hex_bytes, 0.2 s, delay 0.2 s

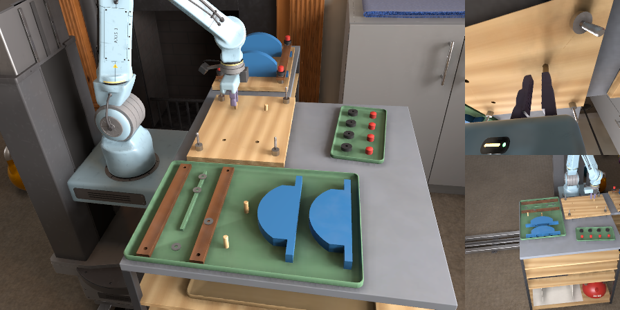R -32 598 1129, 1 100 0, 20 0 98, 15. Base. Camera 654, -4 58 82, 100 6 0

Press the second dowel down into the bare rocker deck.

7FA80484C801808800C92800800800
